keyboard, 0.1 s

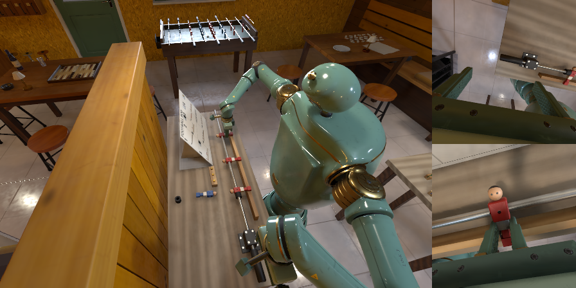R 58 866 877, 2 100 0, -16 0 99, 20. L 129 592 117, 0 100 0, -17 0 99, 110. Base. Camera 926, -1 74 68, 100 1 0

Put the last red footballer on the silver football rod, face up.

R> d1 s3 x20
